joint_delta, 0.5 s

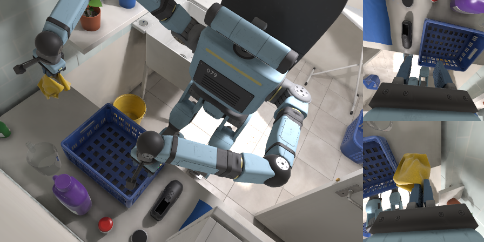R joints -34 136 24 90 -68 80 21, 610 -519 1318, 0 -29 -96, 1 -96 29, 6. L joints 101 8 -88 69 -81 97 -118, 664 -22 1289, 0 0 -100, 0 -100 0, 50. Torso joints 419. Camera 935 116 2107, -52 -15 -84, -56 80 20

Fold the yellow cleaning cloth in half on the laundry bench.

R496499499503497494503499 L495501498503497495501500 T552
